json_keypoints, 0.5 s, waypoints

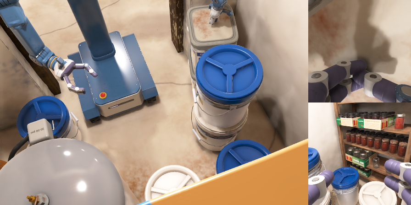R 587 -79 968, 75 63 -19, 65 -76 0, 66, tips 0 -42 146, 12 40 146, -12 40 146. L 271 638 698, -28 4 -96, 67 -71 -22, 0, tips 0 0 139, 12 0 143, -12 1 143. Camera 1345 49 2024, -47 8 -88, 33 94 -9
{"right": {"points": [497.4, -154.9, 990.9, 559.6, -46.2, 967.5, 615.0, -111.7, 967.7], "thumb": [0.0, -42.5, 145.5], "index": [11.5, 40.4, 146.5], "middle": [-11.5, 40.4, 146.5]}, "left": {"points": [304.5, 632.8, 813.5, 278.1, 630.7, 696.1, 264.7, 644.8, 700.5], "thumb": [0.0, 0.1, 139.0], "index": [11.5, 0.2, 143.0], "middle": [-11.5, 1.5, 143.2]}}

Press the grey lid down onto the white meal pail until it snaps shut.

{"right": {"points": [495.6, -157.5, 989.6, 558.0, -48.8, 966.7, 613.2, -114.1, 966.8], "thumb": [0.0, -42.2, 145.5], "index": [11.5, 40.6, 146.5], "middle": [-11.5, 40.6, 146.5]}, "left": {"points": [305.0, 632.9, 801.4, 278.9, 630.3, 683.9, 265.4, 644.4, 688.3], "thumb": [0.0, -7.7, 134.8], "index": [11.5, 9.5, 139.2], "middle": [-11.5, 10.4, 138.9]}}
